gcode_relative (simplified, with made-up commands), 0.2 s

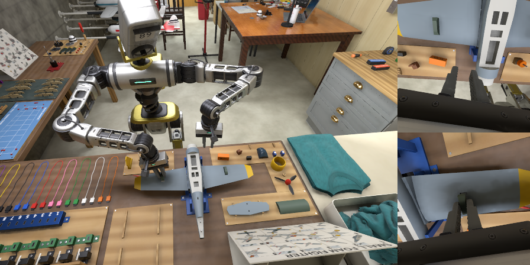R 435 49 92, 7 19 -98, 2 -98 -19, 13. L 359 271 178, 0 0 -100, -18 -98 0, 24. Base. Camera 913 159 851, -68 8 -72, 12 99 0

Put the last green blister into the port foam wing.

T1 G91 G1 X0.5 Y0.2 Z-0.4 A0.0 B0.0 C0.0 S0.0
